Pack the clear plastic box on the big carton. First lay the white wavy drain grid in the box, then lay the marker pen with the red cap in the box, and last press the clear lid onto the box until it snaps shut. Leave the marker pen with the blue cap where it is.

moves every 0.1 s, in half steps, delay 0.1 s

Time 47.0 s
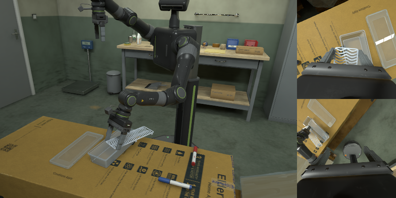C523 R434536546500600500456500590110e468508606 L460637447471591470429500571077e536598507

L457498492498466501500
L464496494498470501500
L472496498498478501500
L482496500498486501500
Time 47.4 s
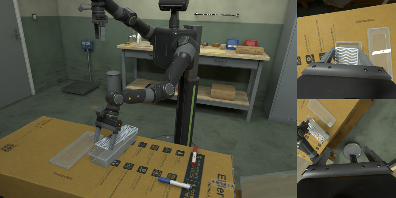C523 R433536546500600500456500590110e468508606 L450638445479591463414500551077e522593510

L493496501498492501500
hold
hold
hold
hold
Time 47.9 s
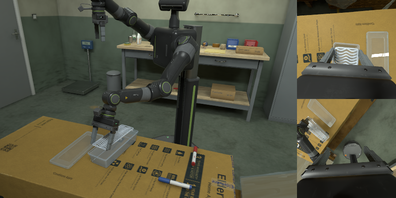C523 R434536546500600500456500590110e468508606 L449638445480590462412500547077e518591511

hold
L504496505
hold
L504496505
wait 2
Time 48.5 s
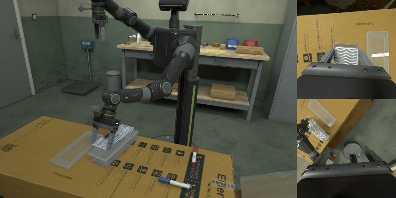C523 R434536546500600500456500590110e468508606 L449638445480590462412500547077e518591511

L504498505497500503500
L504500507493500504500
L504504507488500505500
L503504510487500506500
L505506509488500507500
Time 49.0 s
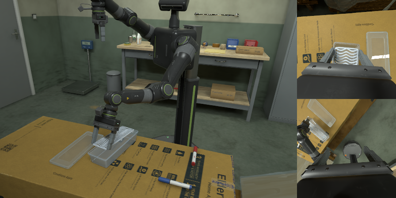C523 R434536546500600500456500590110e468508606 L449639445478588457412500547077e521595512

L505506509490500506500
L504508507491500505500
L502508506
L502508506497500503500
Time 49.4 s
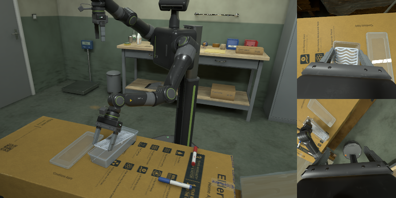C523 R434536546500600500456500590110e468508606 L450641447474583450412500547077e525601515

L501508504497500503500
L501508504496500501500
L504508505496500501500
hold
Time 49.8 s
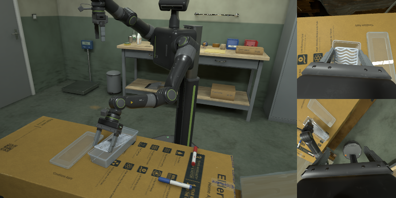C523 R434536546500600500456500590110e468508606 L450643447473581448412500547077e526603516

hold
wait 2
L501496502500500500513
hold
L501496504
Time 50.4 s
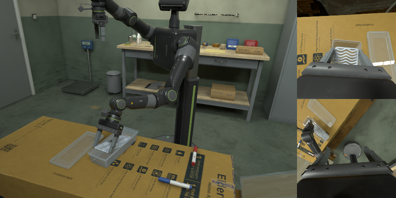C523 R434536546500600500456500590110e468508606 L450644447472580447412500547077e526604517

hold
hold
hold
hold
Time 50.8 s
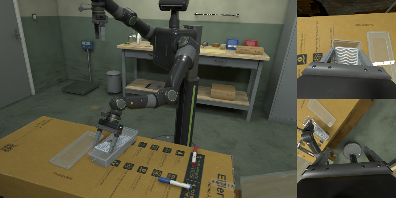C523 R434536546500600500456500590110e468508606 L450644447472580447412500547077e526604517

hold
hold
hold
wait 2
L501470502500500500460
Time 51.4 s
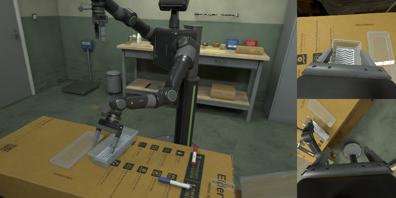C523 R434536546500600500456500590110e468508606 L450644447472581448412500547090e526604517

L510446502500500500460
L542448504502498499460
L579468504504496499500
L603490502506494498500
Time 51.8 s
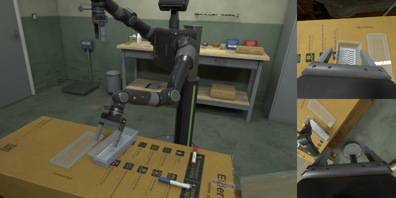C523 R433536546500600500456500590110e468508606 L458634447473581448411500545080e535604513

L612506503507494496460
L612512503507494496500
L612514503507494496500
L612514503509494498500
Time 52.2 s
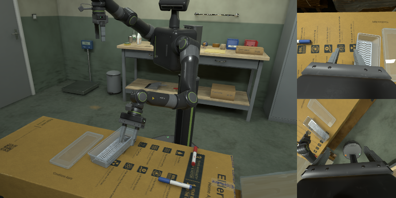C523 R434536546500600500456500590110e468508606 L483637447478584451409500541040e558605508

L612514503509494498500
L612512503507494496500
L612512503507494496500
L610512504507494496500
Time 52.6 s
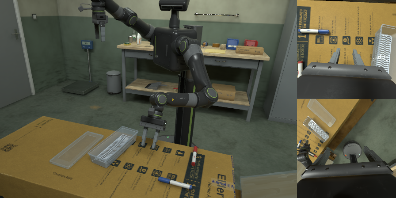C523 R434536546500600500456500590110e468508606 L507640448481588455407499537040e583597505

L610512504507492496500
L610512504507492496500
L609512502507494496500
L609512502507494496500
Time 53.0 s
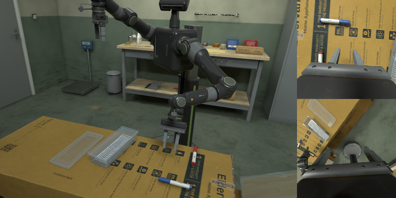C523 R434536546500600500456500590110e468508606 L529643448486590459405500532040e599585504

L608512504506494498500
L599516503506496498500
L583522503506496498500
L549530503504496499500
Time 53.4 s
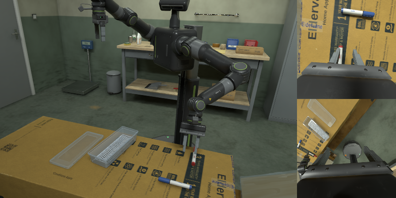C523 R434536546500600500456500590110e468508606 L551647448489592463404500529040e613566505

L518532503
L504520502
hold
hold
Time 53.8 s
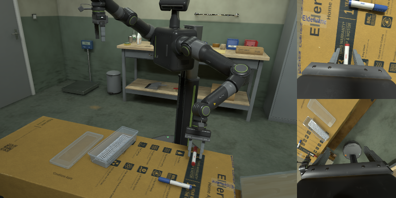C523 R434537546500600500456500590110e468508606 L555652448489593464404500528040e615569507

L501496504
L501498504
L500506500
L499516498
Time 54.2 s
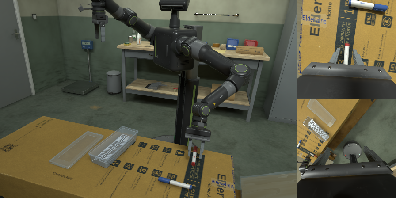C523 R434536546500600500456500590110e468508606 L555652448489593464404500528040e615569507

L498518501
L501516504
L503514503
L503512503
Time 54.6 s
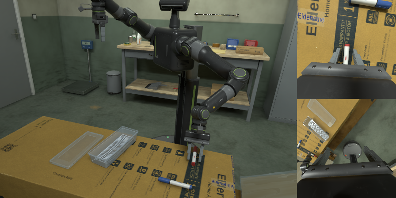C523 R434536546500600500456500590110e468508606 L555657448489593464404500528040e614575509

L500506503
L500500503
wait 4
L501496502
hold
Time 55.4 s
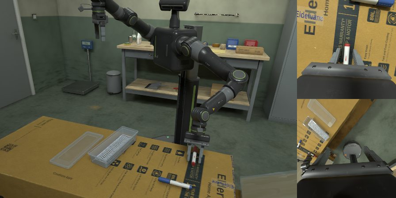C523 R434536546500600500456500590110e468508606 L555658448489593464404500528040e613577509

hold
hold
L500498503500500500460
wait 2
L501496502
hold
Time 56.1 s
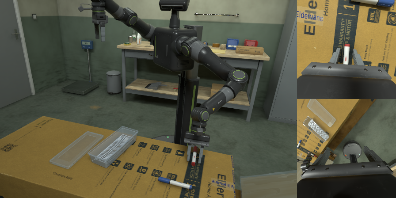C523 R434536546500600500456500590110e468508606 L555658448490593464404500528039e613578509

hold
hold
hold
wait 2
L494476505
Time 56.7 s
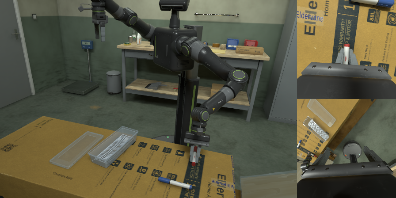C523 R434536546500600500456500590110e468508606 L555658448489593464404500528015e613577509

L481454505
L451456510500504500500
L421468512500506500500
L405474512499506498500
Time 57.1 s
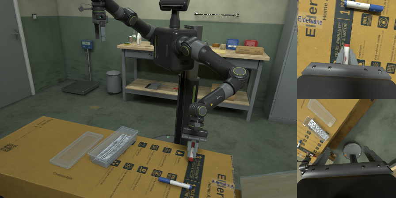C523 R434536546500600500456500590110e468508606 L549652449489593464404500529015e612574507

L399478514500506500500
L401480515500506500500
L402478514498506501500
L402478514498506501500
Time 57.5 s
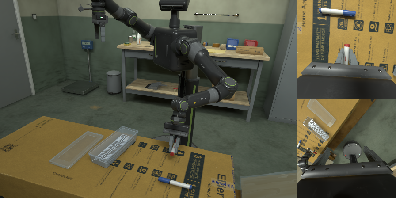C523 R434537546500600500456500590110e468508606 L527647451488593465406500533015e598588505

L402480514500506500500
L401480515500506500500
L401478515498506501500
L402478514498506501500
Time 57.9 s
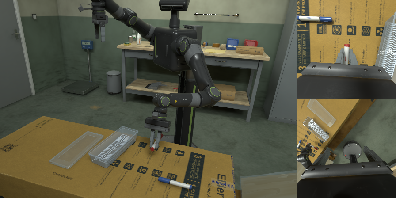C523 R434536546500600500456500590110e468508606 L505643454486593466407500538015e578600506

L402478514500506500500
L402480514499506498500
L402480514497506500500
L402478514498506501500
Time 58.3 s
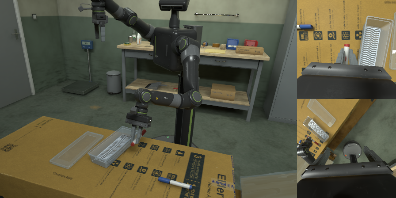C523 R434536546500600500456500590110e468508606 L483639456485593466409500542015e554605508

L405480514500506500500
L415490514500506500500
L427502512
L457514508498502501500
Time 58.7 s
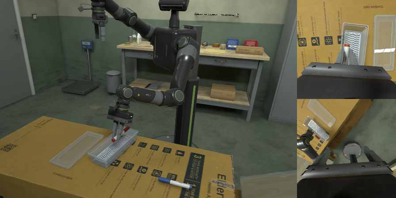C523 R434536546500600500456500590110e468508606 L460637459483593467411501546015e529602514

L488522505
L504516502
L504504502
hold
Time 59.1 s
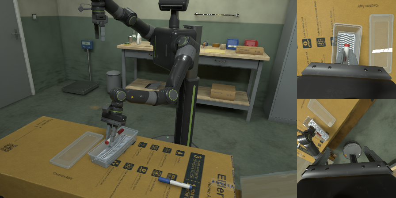C523 R434536546500600500456500590110e468508606 L456641459483593467412501547015e528603515

hold
L501520502
L503542500
L503550500
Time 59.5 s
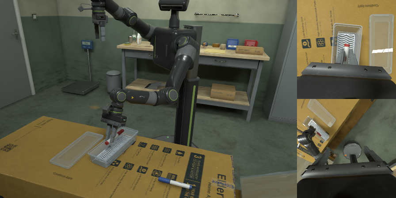C523 R434536546500600500456500590110e468508606 L456644459483593467412501547015e528604516

L501548502
L503536503
L503520503
L501508504
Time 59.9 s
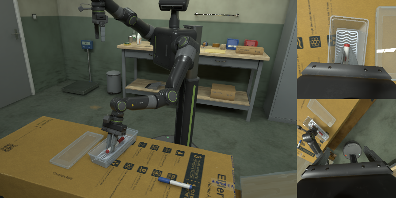C523 R434536546500600500456500590110e468508606 L456654459483593467412500547015e527605518

hold
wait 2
L503496503500500500525
hold
hold
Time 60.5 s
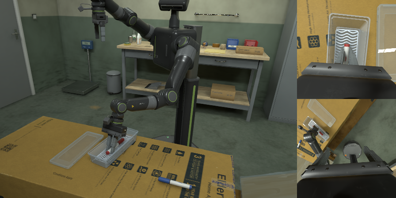C523 R434536546500600500456500590110e468508606 L456654459483593467412500547015e527606518

hold
hold
hold
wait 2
L501470502
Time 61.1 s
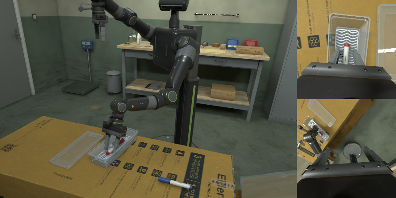C523 R434536546500600500456500590110e468508606 L456654459483593467412500547040e527606518

L498444504500502500500
L488430510500506500500
L473432517498510501500
L440454532497520503500
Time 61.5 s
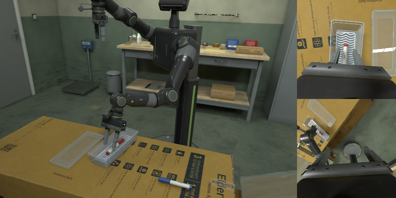C523 R434536546500600500456500590110e468508606 L455645460482593467413500549040e527604516

L412484548495530504500
L402498554495534504500
L402500554497534505500
L406502553495532507500
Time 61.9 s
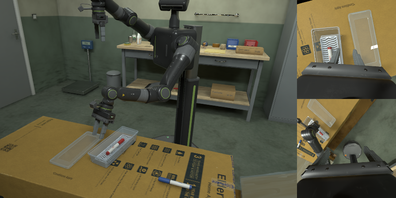C523 R434536546500600500456500590110e468508606 L438640468473591469424500565040e516601521

L416510549494530505500
L440530537495522504500
L464546522497512503500
L486548512498506501500
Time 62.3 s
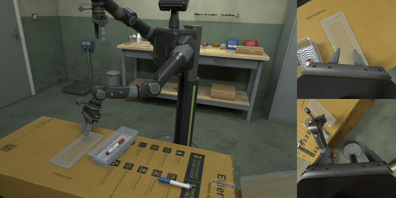C523 R434536546500600500456500590110e468508606 L419643478464589473440500580040e504596527

L498538507
L505520503
hold
hold
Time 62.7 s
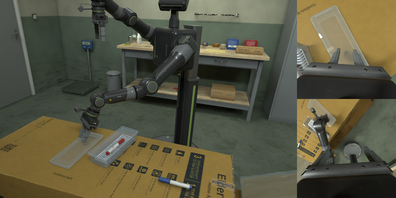C523 R434536546500600500456500590110e468508606 L417652479463589474443500582040e502594529

hold
hold
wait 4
L505508503
L505518503
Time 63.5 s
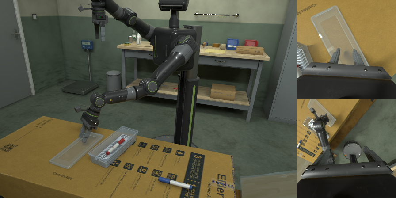C523 R434536546500600500456500590110e468508606 L417652479463589474442500582040e502594529

L504520505
L504512507
L509504524
L516502541
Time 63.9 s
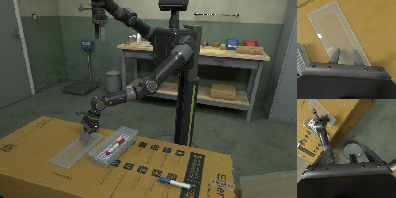C523 R434536546500600500456500590110e468508606 L418656480463589474442500582040e503596530

L520502551
L519502554
L519502554
L519502554
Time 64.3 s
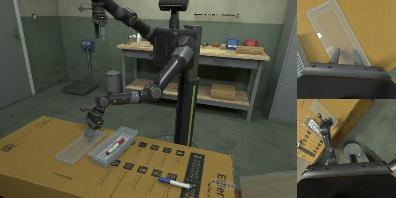C523 R434536546500600500456500590110e468508606 L421656490463589473442500582040e508605535

L521502553
L521500553
L521500553
L518502553
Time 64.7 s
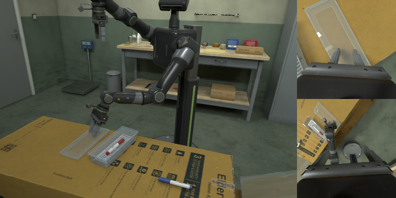C523 R434536546500600500456500590110e468508606 L425656501463589474442500582040e513613541

L514502545
L514498535
L508486522
L504474507
